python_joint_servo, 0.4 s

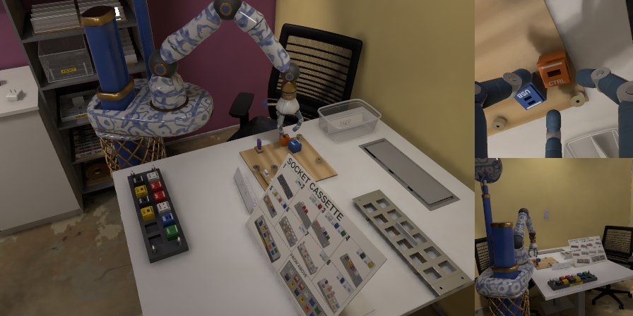R joints -5 43 -3 99 3 37 -66, 546 19 91, 1 -1 -100, 40 91 0, 54, tips 0 -35 147, 30 17 147, -31 17 146. Torso joints 525. Base. Camera 578 -1228 962, -15 75 -64, 98 18 -2
arm.servo_j([-0.082, 0.757, -0.053, 1.725, 0.048, 0.652, -1.148])
arm.gripper.move(0.054)
arm.move_thumb(0.000, -0.035, 0.147)
arm.move_index(0.030, 0.017, 0.147)
arm.move_middle(-0.031, 0.017, 0.146)
torso.move(0.525)
base.move(0.000, 0.000, 0.000)

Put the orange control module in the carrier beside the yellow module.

arm.servo_j([-0.076, 0.774, -0.047, 1.729, 0.045, 0.630, -1.160])
arm.move_index(0.030, 0.017, 0.146)
arm.move_middle(-0.030, 0.017, 0.146)
